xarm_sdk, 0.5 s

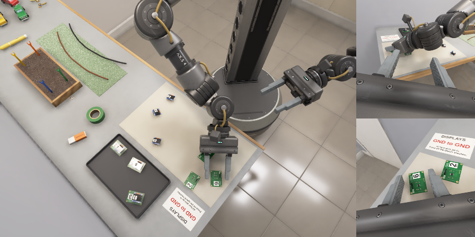R 690 -329 847, 85 -9 -51, -11 -99 0, 50. L 508 -158 969, 34 -92 -21, -94 -32 -12, 63. Camera 845 -427 1556, -45 -1 -89, 5 100 -4
right.set_servo_cartesian([689.8, -329.4, 846.7, 179.5, -59.1, -5.6])
right.set_gripper_position(386)
left.set_servo_cartesian([507.9, -158.2, 969.4, -149.5, -76.1, -101.0])
left.set_gripper_position(487)

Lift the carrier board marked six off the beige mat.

right.set_servo_cartesian([692.9, -329.1, 836.0, 179.5, -59.1, -5.6])
left.set_servo_cartesian([507.9, -158.3, 969.4, -149.8, -76.0, -100.7])
